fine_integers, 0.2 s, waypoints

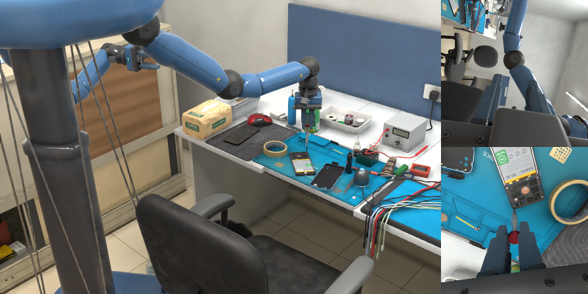R 451 -677 875, 0 -1 -100, -9 100 -1, 16. L 473 -112 1097, -35 -94 -1, -1 0 100, 35. Base. Camera -1325 -737 1774, 85 19 -49, 19 -98 -4
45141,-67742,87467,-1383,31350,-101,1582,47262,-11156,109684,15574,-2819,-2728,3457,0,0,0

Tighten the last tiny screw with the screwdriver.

45044,-67923,87029,5699,30825,-1,46,47313,-11239,109665,15581,-2815,-2733,3457,-15,3,0
